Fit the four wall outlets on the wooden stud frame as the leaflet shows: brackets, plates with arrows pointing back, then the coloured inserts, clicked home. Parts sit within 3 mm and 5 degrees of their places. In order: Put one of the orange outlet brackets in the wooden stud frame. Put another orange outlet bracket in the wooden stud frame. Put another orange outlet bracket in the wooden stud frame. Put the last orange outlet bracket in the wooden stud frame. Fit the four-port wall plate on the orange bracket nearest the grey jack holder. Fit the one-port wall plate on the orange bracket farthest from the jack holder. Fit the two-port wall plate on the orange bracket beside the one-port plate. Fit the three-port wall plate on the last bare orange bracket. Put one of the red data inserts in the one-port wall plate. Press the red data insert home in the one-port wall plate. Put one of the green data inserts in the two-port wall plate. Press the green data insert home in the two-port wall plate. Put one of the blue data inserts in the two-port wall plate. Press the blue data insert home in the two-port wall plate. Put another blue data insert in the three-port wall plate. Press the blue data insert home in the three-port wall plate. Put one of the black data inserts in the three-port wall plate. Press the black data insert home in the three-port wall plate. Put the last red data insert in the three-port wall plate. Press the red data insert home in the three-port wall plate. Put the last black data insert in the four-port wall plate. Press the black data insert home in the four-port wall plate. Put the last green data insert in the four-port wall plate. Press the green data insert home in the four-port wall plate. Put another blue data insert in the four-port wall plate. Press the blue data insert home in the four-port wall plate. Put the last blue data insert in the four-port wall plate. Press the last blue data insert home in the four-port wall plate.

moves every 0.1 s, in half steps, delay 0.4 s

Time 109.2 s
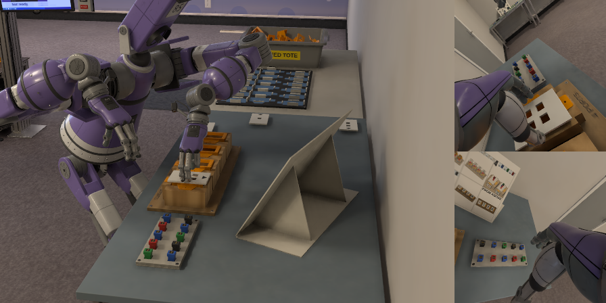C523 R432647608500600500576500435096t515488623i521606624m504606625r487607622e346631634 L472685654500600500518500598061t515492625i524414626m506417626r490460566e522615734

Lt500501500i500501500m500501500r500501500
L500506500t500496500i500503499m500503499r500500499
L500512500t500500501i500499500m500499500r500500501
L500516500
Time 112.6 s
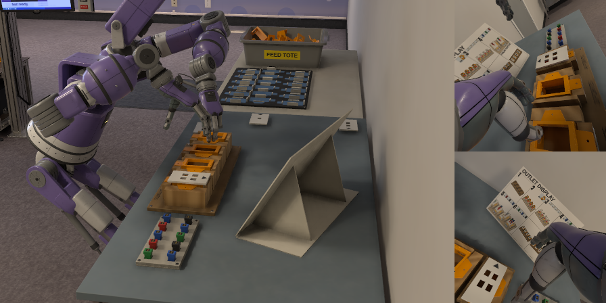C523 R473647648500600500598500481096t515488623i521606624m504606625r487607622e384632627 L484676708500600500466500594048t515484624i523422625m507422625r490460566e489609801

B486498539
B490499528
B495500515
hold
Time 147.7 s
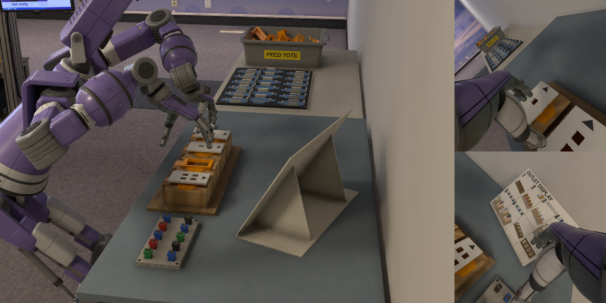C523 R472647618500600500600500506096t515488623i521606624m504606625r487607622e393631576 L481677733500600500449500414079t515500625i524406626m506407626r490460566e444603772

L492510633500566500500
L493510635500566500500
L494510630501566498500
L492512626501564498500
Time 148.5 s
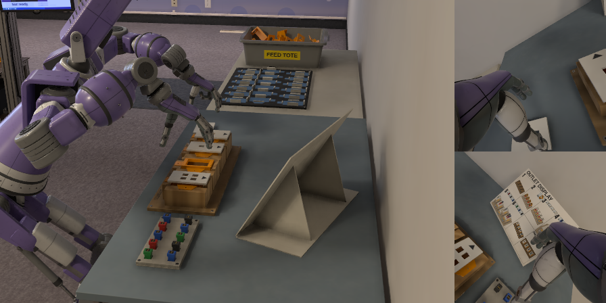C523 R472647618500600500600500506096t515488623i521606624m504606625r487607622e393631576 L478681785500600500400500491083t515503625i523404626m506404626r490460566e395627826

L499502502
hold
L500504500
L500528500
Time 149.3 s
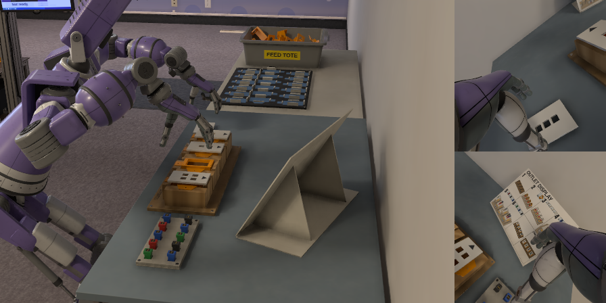C523 R472647618500600500600500506096t515488623i521606624m504606625r487607622e393631576 L478688799500600500401500513083t515503625i523404626m506404626r490460566e383633828

L500538500
L499518502
hold
L500500500
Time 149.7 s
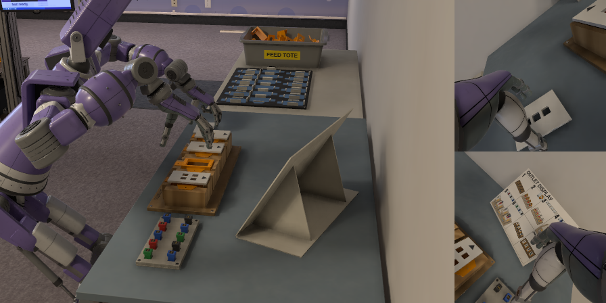C523 R472647618500600500600500506096t515488623i521606624m504606625r487607622e393631576 L477701799500600500401500512083t515503625i523404626m506404626r490460566e385634828

Lt500499500i500501500m500501500
Lt500496500i500504500m500504500
hold
Lt500497500i500504500m500504500
Lt500497500i500504500m500504500
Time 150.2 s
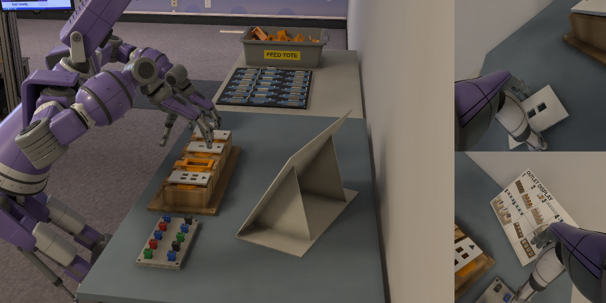C523 R472647618500600500600500506096t515488623i521606624m504606625r487607622e393631576 L477705799500600500401500512083t515503625i523404626m506404626r490460566e386635828

Lt500497500i500504500m500504500
Lt500497500i500504500m500505500
Lt500497500i500504500m500505500
Lt500497500i500504500m500505500
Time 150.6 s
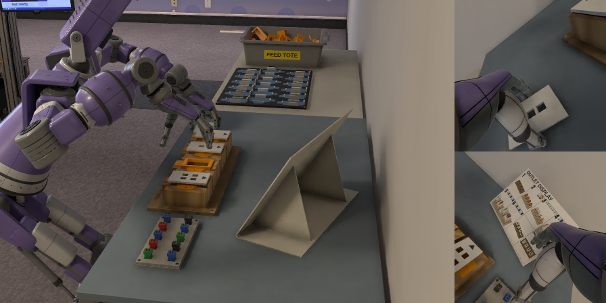C523 R472647618500600500600500506096t515488623i521606624m504606625r487607622e393631576 L477705799500600500401500512075t515499625i523409626m506409626r490460566e386635828

Lt500501500i500499500m500500499
Lt500496500i500501500m500501499
Lt500491500i500503500m500503499r500500497
Lm500504500
Lt500491500i500505500m500505500r500500497
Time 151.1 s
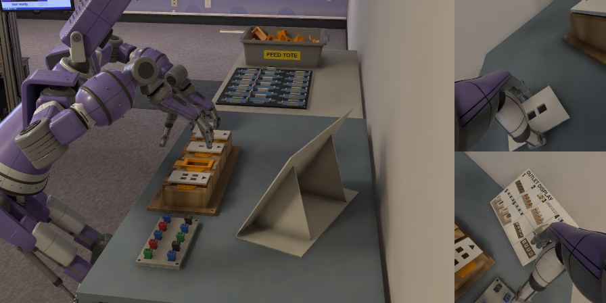C523 R472647618500600500600500506096t515488623i521606624m504606625r487607622e393631576 L477705799500600500401500512068t515496625i523414626m506414626r490460566e386635828

Lm500506499r500500497
Lm500506499r500500497
L500498500r500500497
L500490500
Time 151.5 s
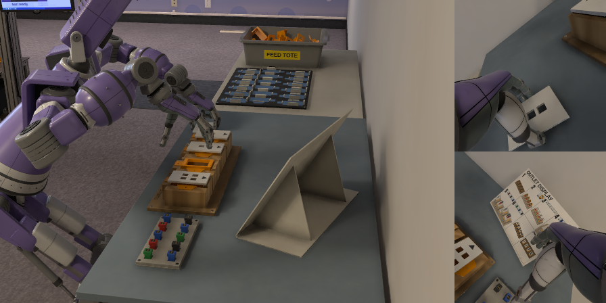C523 R472647618500600500600500506096t515488623i521606624m504606625r487607622e393631576 L477705799500600500401500512066t515495624i524414625m506413625r490460564e386635828

L500476500r500499497
L500456500
L500444500
L500458500r500499499
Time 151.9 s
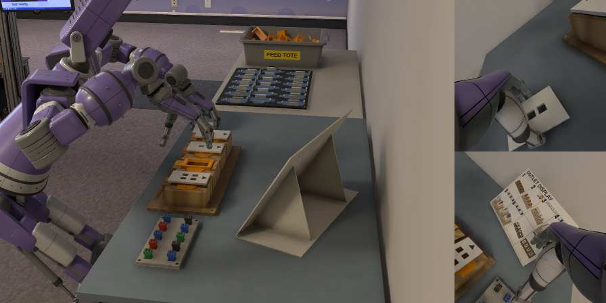C523 R472647618500600500600500506096t515488623i521606624m504606625r487607622e393631576 L477705799500600500401500512066t515495624i524414625m506414625r490460560e386635828

hold
L500498500
Lm500505500r500499499
hold
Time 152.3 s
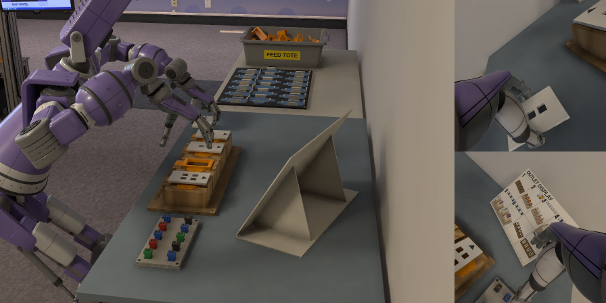C523 R472647618500600500600500506096t515488623i521606624m504606625r487607622e393631576 L477697799500600500401500512066t515495624i524414625m506414625r490459557e384634828

hold
L500468500
L500434497500502500500
L500416480500508500500
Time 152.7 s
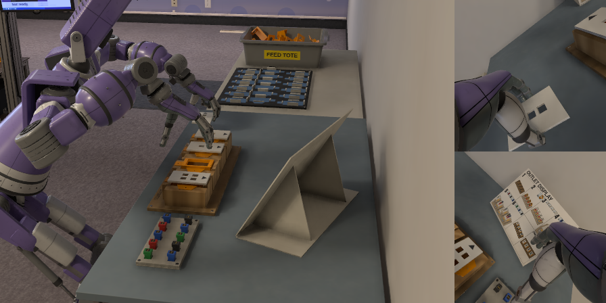C523 R472647618500600500600500506096t515488623i521606624m504606625r487607622e393631576 L477695799500600500401500512066t515495624i524414625m506414625r490458556e384634828

L499426459499516502500
L501448427499530502500
L501472402500540500500
Re500502500 L500492386500546500500e551476490
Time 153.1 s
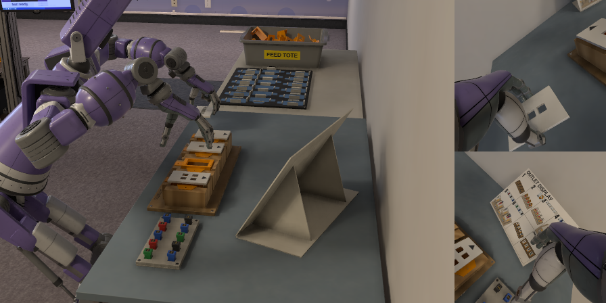C523 R472647618500600500600500506096t515488623i521606624m504606625r487607622e393631576 L477686798500600500401500513066t515495624i524414625m506414626r490457556e383633828

L500498383499546502500e560474486
L500498383499546502500e565474482
L499500382499546502500e573476476
L499500382498548499500e575474470
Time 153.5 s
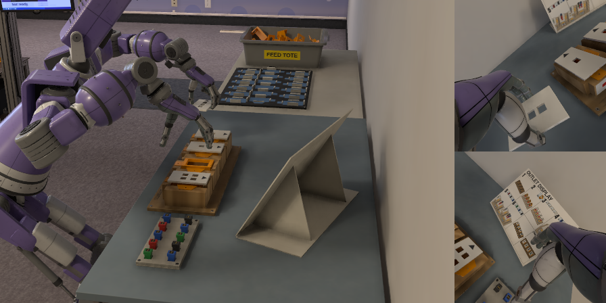C523 R472647618500600500600500506096t515488623i521606624m504606625r487607622e393631576 L477677782500600500406500535066t515495624i524414625m506414626r490457556e388631827

L499500385498546499500e576478465
L499502385499548502500e582482457
L500500383499546502500e585488450
L500500386497546500500e580492446
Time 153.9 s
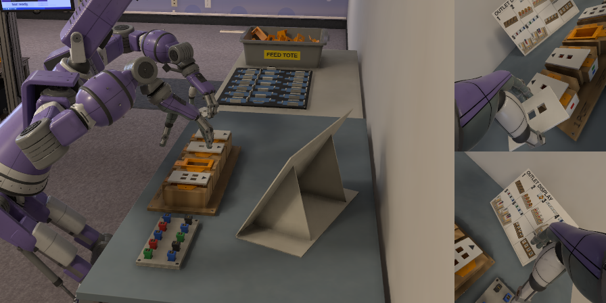C523 R472647618500600500600500506096t515488623i521606624m504606625r487607622e393631576 L477677758499600500422499563066t515495624i524414625m506414626r490457556e401625824

L499500385498546499500e581490436
L498500386498546499500
L499500385500546500500t501491500
L500500383499546502500
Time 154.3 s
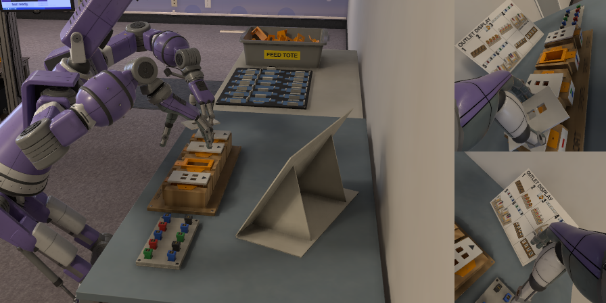C523 R472647618500600500600500506096t515488623i521606624m504606625r487607622e393631576 L477677734499600501448499585066t515495624i524414625m506414626r490457556e418621815

L500500383499546502500e570512405
L499500385497546500500e565514398
L499502388498544499500e554518395
L498522415498534499500e539530418
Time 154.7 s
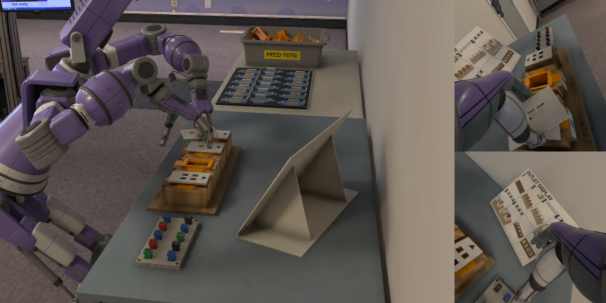C523 R472647618500600500600500506096t515488623i521606624m504606625r487607622e393631576 L477677711499600501478499598066t515495624i524414625m506414626r490457556e435621800

L499538446498522499500e524530443
L500532477
L501512493
L500502500500500500500
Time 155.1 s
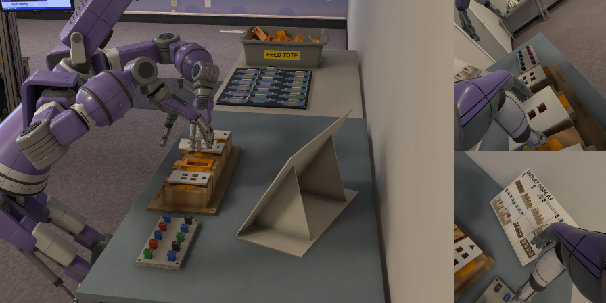C523 R472647618500600500600500506096t515488623i521606624m504606625r487607622e393631576 L476677688498600501510500600066t516495624i524414625m506414626r490457556e448624779

hold
L500500500
hold
L499508502500500497500
